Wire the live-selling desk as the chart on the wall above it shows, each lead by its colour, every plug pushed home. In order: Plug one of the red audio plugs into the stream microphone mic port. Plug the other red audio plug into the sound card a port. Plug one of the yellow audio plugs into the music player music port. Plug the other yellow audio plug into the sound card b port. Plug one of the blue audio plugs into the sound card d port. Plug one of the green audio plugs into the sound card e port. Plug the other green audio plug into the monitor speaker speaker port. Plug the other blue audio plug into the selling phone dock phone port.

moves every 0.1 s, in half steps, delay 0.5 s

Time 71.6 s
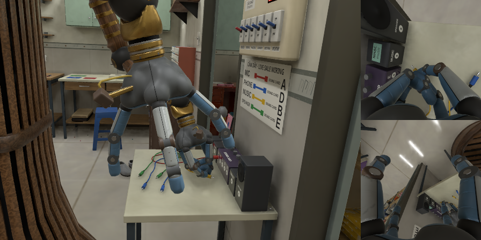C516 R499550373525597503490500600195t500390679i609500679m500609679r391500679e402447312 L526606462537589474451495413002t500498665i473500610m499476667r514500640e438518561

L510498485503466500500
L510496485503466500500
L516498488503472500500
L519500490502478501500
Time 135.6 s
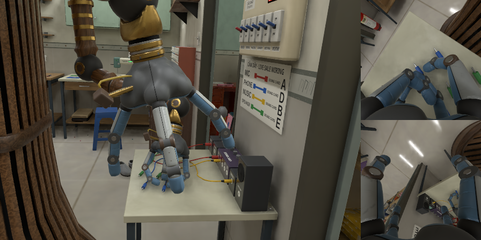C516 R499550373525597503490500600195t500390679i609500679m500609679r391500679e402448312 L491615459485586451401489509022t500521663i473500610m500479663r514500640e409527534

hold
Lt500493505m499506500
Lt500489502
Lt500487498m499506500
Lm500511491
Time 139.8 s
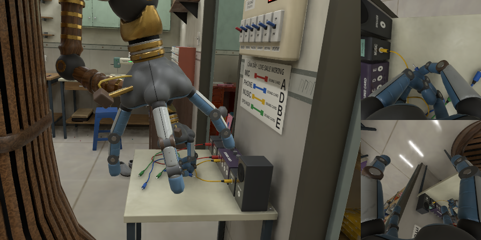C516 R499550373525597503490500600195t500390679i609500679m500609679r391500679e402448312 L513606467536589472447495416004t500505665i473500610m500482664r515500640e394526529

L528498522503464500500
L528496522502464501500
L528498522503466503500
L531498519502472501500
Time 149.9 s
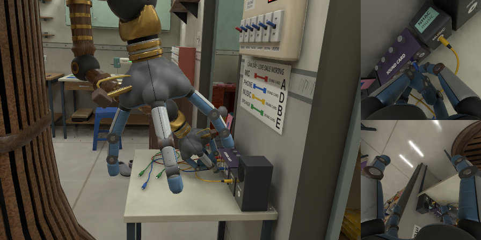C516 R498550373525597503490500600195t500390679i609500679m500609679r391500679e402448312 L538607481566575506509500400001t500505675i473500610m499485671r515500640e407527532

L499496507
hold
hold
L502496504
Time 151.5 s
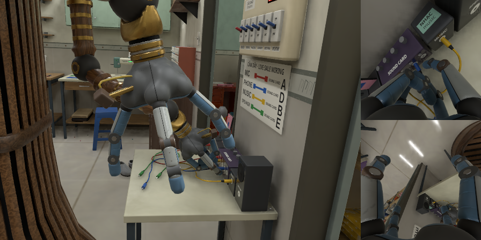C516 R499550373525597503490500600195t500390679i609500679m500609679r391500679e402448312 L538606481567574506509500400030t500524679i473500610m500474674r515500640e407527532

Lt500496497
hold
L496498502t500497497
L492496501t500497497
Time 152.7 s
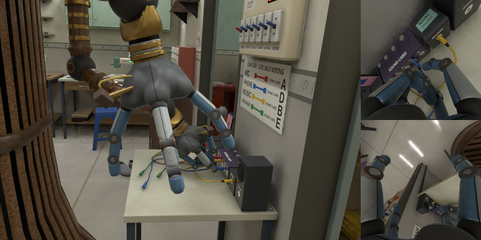C516 R499550373525597503490500600195t500390679i609500679m500609679r391500679e402448312 L534604481567574506509500400026t500518673i473500610m500473679r515500640e403527531

L465468504501528517500t500499498
L465468504503528518500t500498498
L466470502506526518500t500498498
L475474502504522514500t500498498
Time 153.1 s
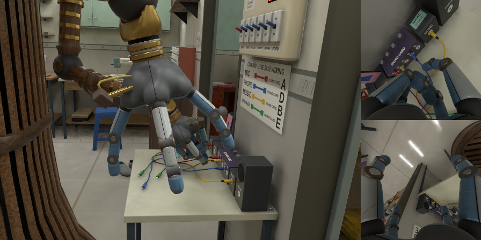C516 R498550373525597503490500600195t500390679i609500679m500609679r391500679e402448312 L524596480559581497494500400025t500517670i473500610m500473679r515500640e390526527

L483482501502516510500
L489490501t500500499
L496496502500502503500
hold
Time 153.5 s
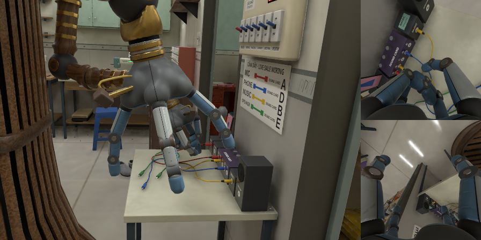C516 R499550373525597503490500600195t500390679i609500679m500609679r391500679e402448312 L517590480548587488476500403023t500515668i473500610m500473679r515500640e387526528

hold
L493500505500510500500t500495497i515500534m500519484r487500518
L486500509502522501500t500500497i579500574m500511487r415500548
L478498513500534503500t500507498i659500553m500500491r341500514
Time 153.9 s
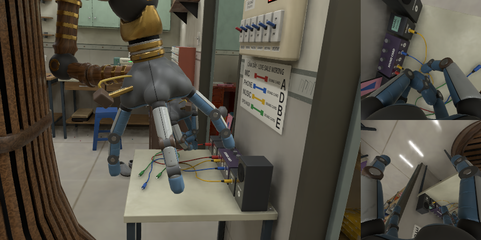C516 R499550373525597503490500600195t500390679i609500679m500609679r391500679e402448312 L514587480542590485466500406022t500514666i473500610m500473679r515500640e387526528

L474498515500544503500t500507497i660500514m500495494r359501493
L474498517502550501500m500496496
L474498517502552501500i537500478r477500484
L473500516500550503500t500501500i510500492r494500495
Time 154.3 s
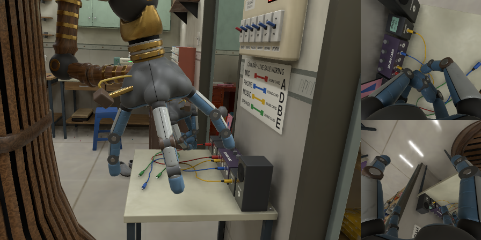C516 R499550373525597503490500600195t500390679i609500679m500609679r391500679e402448312 L513587481540590482459501409011t500514666i486500643m500484669r495499665e386526528

L473500516502550504500t500501501
L476500516503550503500t500500499
L476500516503550503500t500500499i502500498
L473500516502550504500
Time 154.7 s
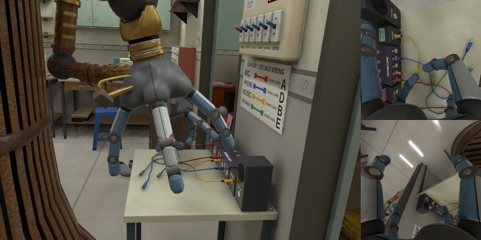C516 R498550373525597503490500600195t500390679i609500679m500609679r391500679e402448312 L508587483532591472432501427021t500520663i641500662m500479663r357500660e385525529

L473500516502550504500
L474500515502550501500
L474498515502550501500
L473498513503550503500
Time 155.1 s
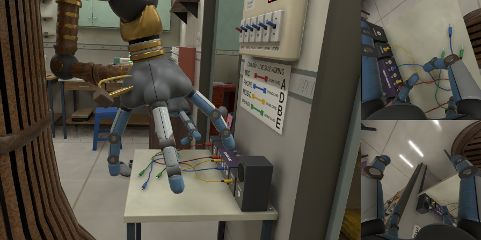C516 R499550373525597503490500600195t500390679i609500679m500609679r391500679e402448312 L502587486518591464409501458023t500521663i644500660m500479663r355500658e386526531

L476500516504548501500
L481500513503540500500
L485498508502528501500
L490498505
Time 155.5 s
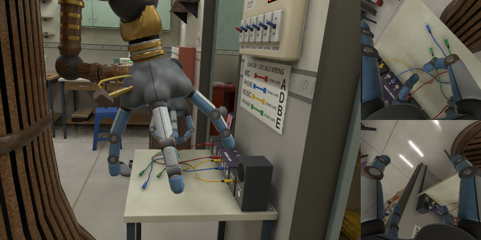C516 R499550373525597503490500600195t500390679i609500679m500609679r391500679e402448312 L496587489502592461400501496023t500521663i644500660m500479663r355500658e391526533

hold
L499500502500500500500
hold
hold
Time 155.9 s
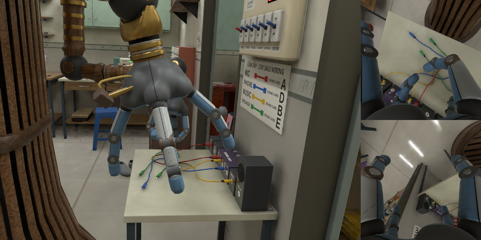C516 R499550373525597503490500600195t500390679i609500679m500609679r391500679e402448312 L490587492489593465405501531023t500521663i644500660m500479663r355500658e395527535

Li505500495r495500495
Li502500499r501500501
Li487500510r513500511
Li487500511r513500511
Li486500510r513500510
Li486500509r514500509
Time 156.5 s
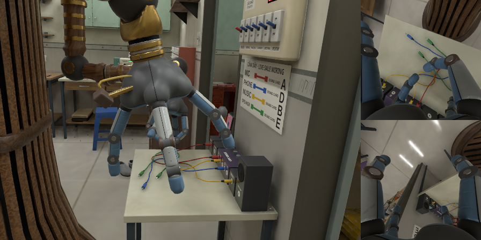C516 R499550373525597503490500600195t500390679i609500679m500609679r391500679e402448312 L490587492488593465405500532023t500521663i644500659m500479663r354500658e396527535

Li486500509r514500509
Li485500508r515500508
Li485500507r515500507
Li484500507r516500507
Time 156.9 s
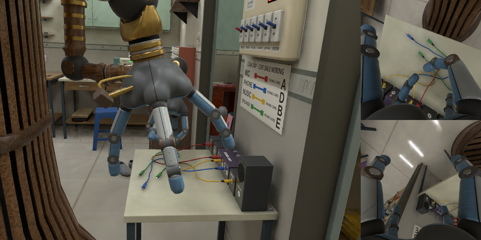C516 R499550373525597503490500600195t500390679i609500679m500609679r391500679e402448312 L490587492488593465405500532023t500521663i635500667m500479663r365500667e396527535

Li484500506r516500506
Li484500505r516500505
Li484500505r513500504
L497500503i484500504r511500503
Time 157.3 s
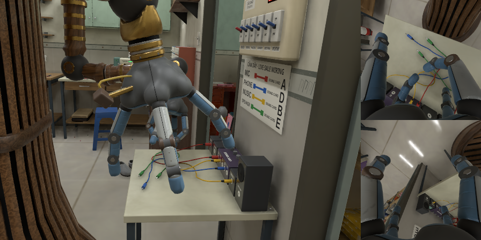C516 R499550373525597503490500600195t500390679i609500679m500609679r391500679e402448312 L490587492488593465405500532023t500521663i614500680m500479663r385500679e396527535

L497502503500500503500i483500503r508500502
L497504503i483500502
L499506504499500504500i483500502
L499508507498500506500i483500501r502500500
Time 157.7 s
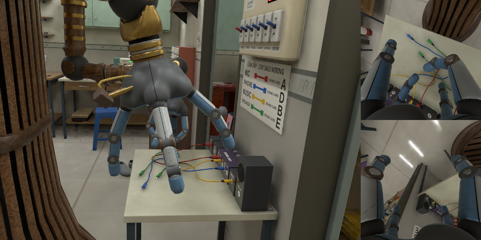C516 R499550373525597503490500600195t500390679i609500679m500609679r391500679e402448312 L490587492488593465405500532023t500521663i592500688m500479663r406500687e396527535

L499508507498500506500i483500500
L498510506499500507500i483500499r502500500
L498514509499500507500i483500499r503500500
L499512507499500507500i483500498
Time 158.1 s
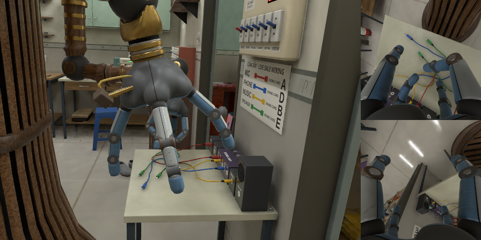C516 R499550373525597503490500600195t500390679i609500679m500609679r391500679e402448312 L490588492487593465405499532023t500521663i573500691m500479663r413500689e396527535

L498510506498500506500i484500497r503500500
L498508506498500506500i484500496r503500500
L498506506499500504500i484500496r503500500
L499504504500500503500i484500495r503500500
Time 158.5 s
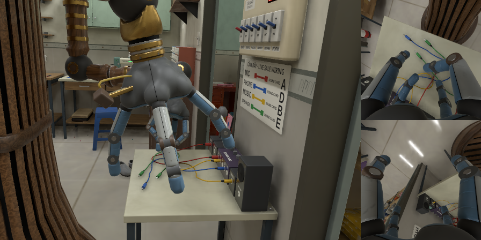C516 R499550373525597503490500600195t500390679i609500679m500609679r391500679e402448312 L490591493482591464405494532023t500521663i552500691m500479663r416500689e399527535

Li484500494r503500499
Li485500494r503500499
Li485500493r504500499
L499500502i485500492r506500499
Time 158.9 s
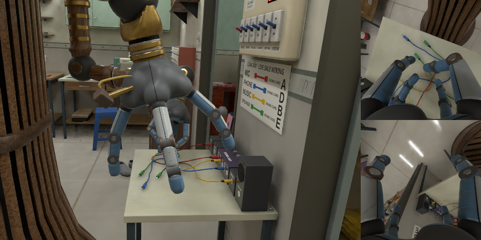C516 R499550373525597503490500600195t500390679i609500679m500609679r391500679e402448312 L490593495477590462406490532023t500521663i532500688m500479663r420500689e402527536

Li486500492r506500499
Li497500497r506500499
Li492500494r506500499
Li487500490r506500499
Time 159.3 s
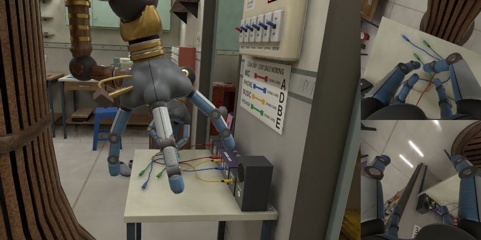C516 R499550373525597503490500600195t500390679i609500679m500609679r391500679e402448312 L490594495476590463406489532023t500521663i513500681m500479663r425500688e403527536

Li487500490r506500499
Li488500490r505500499
Li492500492r505500498
Li494500493r504500498
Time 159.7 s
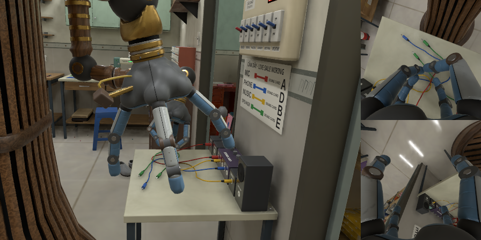C516 R499550373525597503490500600195t500390679i609500679m500609679r391500679e402448312 L490594495477590463406489532023t500521663i499500673m500479663r433500687e403527536

Li497500495r504500498
Li497500495r505500498
Li498500495r505500498
Li498500495r505500498
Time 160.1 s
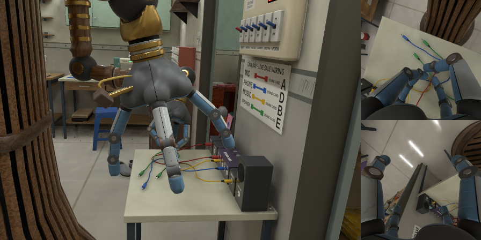C516 R499550373525597503490500600195t500390679i609500679m500609679r391500679e402448312 L490594495477590463406489532023t500521663i484500662m500479663r439500685e403527536

Li498500495r505500498
Li498500495r504500498
Li498500495r511500498
Li498500495r506500501
Li498500495r511500498
Li498500495r514500495
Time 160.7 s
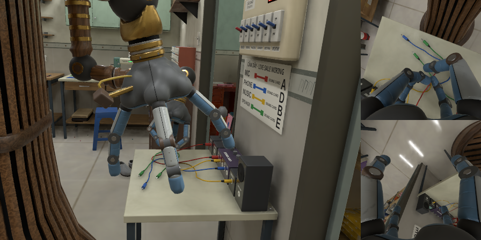C516 R499550373525597503490500600195t500390679i609500679m500609679r391500679e402448312 L490594495477590463406489532023t500521663i478500651m500479663r448500681e403527536

Li499500495r514500495
Li499500495r514500494
Li499500495r514500494
Li499500495r513500493
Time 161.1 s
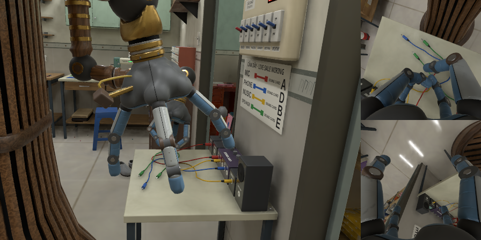C516 R499550373525597503490500600195t500390679i609500679m500609679r391500679e402448312 L490594495477590463406489532023t500521663i475500644m500479663r457500680e403527536

Li499500495r513500492
Li500500495r512500492
Li500500495r512500492
Li500500495r511500491
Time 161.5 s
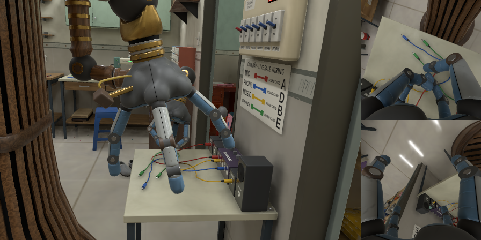C516 R499550373525597503490500600195t500390679i609500679m500609679r391500679e402448312 L490594495477590463406489532023t500521663i474500638m500479663r474500674e403527536

Li500500495r511500491
L499502502i500500495r510500490
L497514500497504500500i500500495r510500490
L496532502496510502500i500500495r510500490
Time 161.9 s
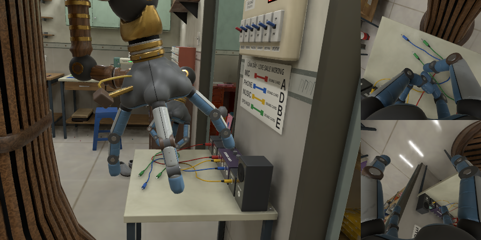C516 R499550373525597503490500600195t500390679i609500679m500609679r391500679e402448312 L490594495477590463406489532023t500521663i473500631m500479663r490500664e403527536

L497554500495516503500i500500495r509500489
L498568499492520503500i501500495r509500489
L494564495493518502500i501500496r508500489
L492552491494512500500i502500497r508500489
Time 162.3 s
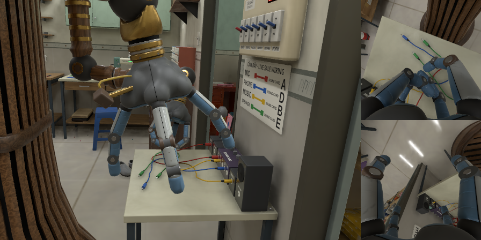C516 R498550373525597503490500600195t500390679i609500679m500609679r391500679e402448312 L490595495476589462406489533023t500521663i473500623m500479663r503500653e404527536

L494536489497508500500r508500489
L495524490r508500489
L494514489r507500488
L493506486r507500489
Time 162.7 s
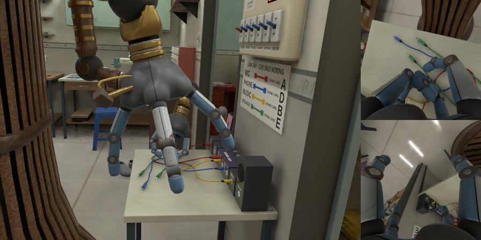C516 R499550373525597503490500600195t500390679i609500679m500609679r391500679e402448312 L489607494469587462411488545023t500521663i473500615m500479663r509500646e409527537

L492500482r507500489
L490498481r507500489
L491498479r507500488
L491500479
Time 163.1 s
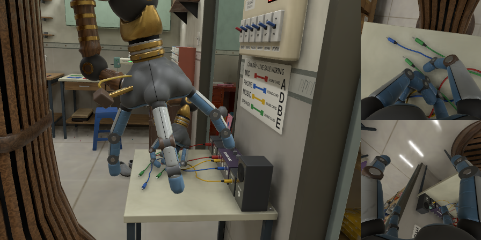C516 R499550373525597503490500600195t500390679i609500679m500609679r391500679e402448312 L488615491466586462414488550023t500521663i474500610m500479663r514500640e413526537

L491500479
L492500482
L492502488
L495502493
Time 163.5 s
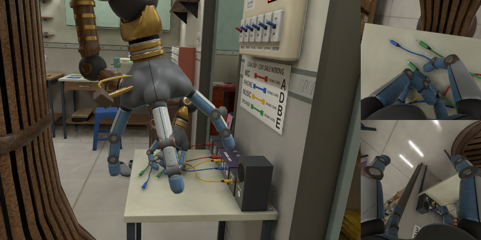C516 R499550373525597503490500600195t500390679i609500679m500609679r391500679e402448312 L487615487466586462414488550023t500521663i474500610m500479663r515500640e412527537

L497502497
hold
hold
Lt500490501m500506500
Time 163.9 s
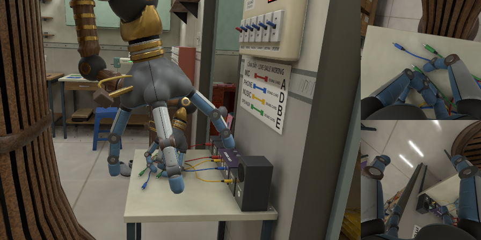C516 R499550373525597503490500600195t500390679i609500679m500609679r391500679e402448312 L485616482466586462414488549023t500521663i474500610m500479663r515500640e412527536

Lt500490502
Lt500488499m500506500
Lt500486496m500510493
L499498502t500485495m499511491
Lt500485493
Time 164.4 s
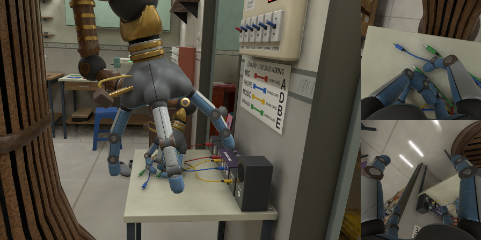C516 R499550373525597503490500600195t500390679i609500679m500609679r391500679e402448312 L485616482467586462414489549022t500521663i474500610m500480662r515500640e412527536

L499500502t500482488
Lt500481486m499513490
hold
Lt500482485
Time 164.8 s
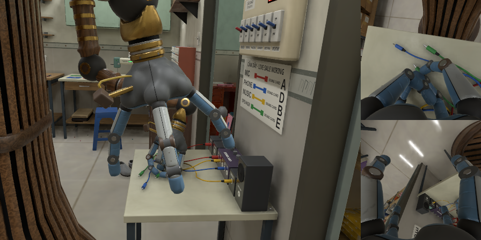C516 R499550373525597503490500600195t500390679i609500679m500609679r391500679e402448312 L485616482467586462414489549004t500508664i474500610m501484663r515500640e412527536

Lt500482485
hold
hold
L500500500
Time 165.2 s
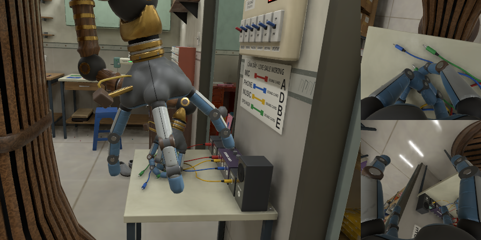C516 R498550373525597503490500600195t500390679i609500679m500609679r391500679e402448312 L485616482467586462414489549003t500502665i474500610m500480664r515500640e412527536

L500496500
L500488500501496498500
L497478500501490496500
L496468502501480493500
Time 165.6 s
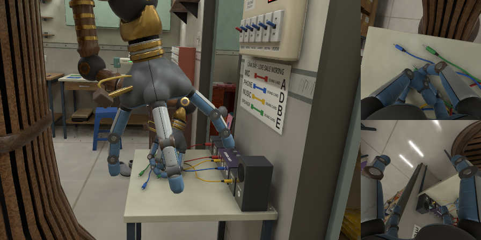C516 R498550373525597503490500600195t500390679i609500679m500609679r391500679e402448312 L485615482467586462414489549002t500500665i474500610m500478665r515500640e412527536

L496466502502472491500
L502472501501468490500
L510482498499468492500
L518492497499466492500
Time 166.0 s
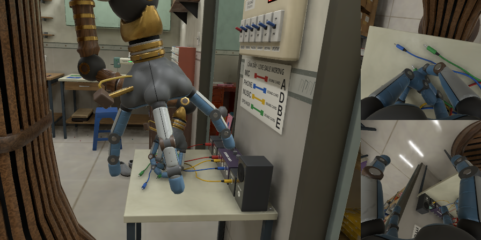C516 R499550373525597503490500600195t500390679i609500679m500609679r391500679e402448312 L485614482468586462413489548003t500499665i474500610m500477666r515500640e411527536

L522498496498466490500
L524498494498466490500
L521498494501466490500
L521498494501466490500
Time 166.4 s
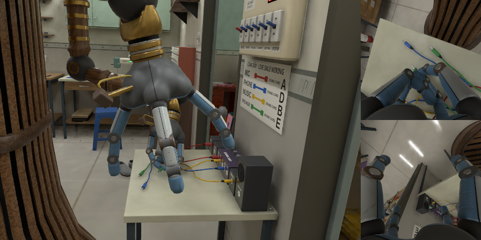C516 R498550373525597503490500600195t500390679i609500679m500609679r391500679e402448312 L486608481481589458405494530003t500499665i474500610m500477666r515500640e399527535

L521498494501466490500
L521498494501466490500
L521498494502466489500
L522500493504466490500
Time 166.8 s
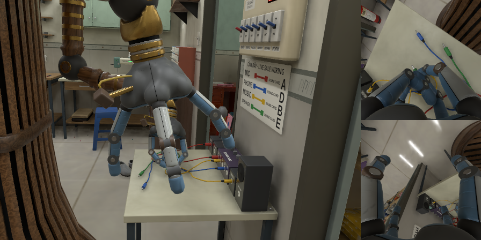C516 R499550373525597503490500600195t500390679i609500679m500609679r391500679e402448312 L491607480498589454400500505002t500498665i474500610m500476666r515500640e392527534

L522500493504466490500
L522500493504466490500e485496484
L521498491505466491500
L522498493505466491500
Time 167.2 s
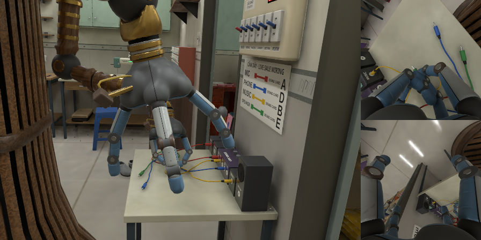C516 R498550373525597503490500600195t500390679i609500679m500609679r391500679e402448312 L497607479515589457402507479002t500498664i474500610m500476666r515500640e387526533

L522500493505466491500
L522500493507466492500
L525498493507466492500
L523498491507466492500
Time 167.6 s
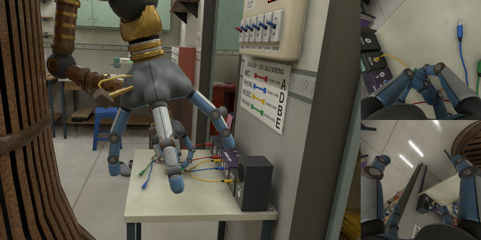C516 R499550373525597503490500600195t500390679i609500679m500609679r391500679e402448312 L503607477532588466412514455003t500498664i474500610m500476666r515500640e383525531

L522498490507466492500
L523498491508466494500
L523498491507466495500
L525498493507466495500
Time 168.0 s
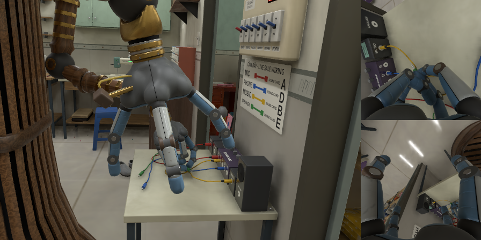C516 R498550373525597503490500600195t500390679i609500679m500609679r391500679e402448312 L509607476543588479428520434002t500498664i474500610m500476666r515500640e384525528

L525498493508466497500
L525498493508466497500
L524498494507466498500
L524498494508466499500
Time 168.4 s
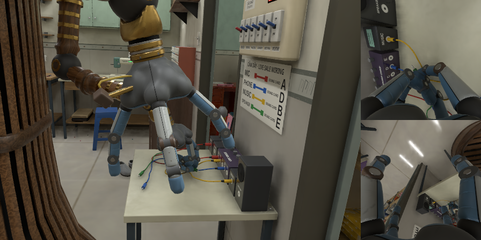C516 R498550373525597503490500600195t500390679i609500679m500609679r391500679e402448312 L516607474551586499451528417002t500497664i474500610m500476667r515500640e395526529

L526498491507466501500
L526498491507466501500
L526496491509468502500
L528498492506472502500
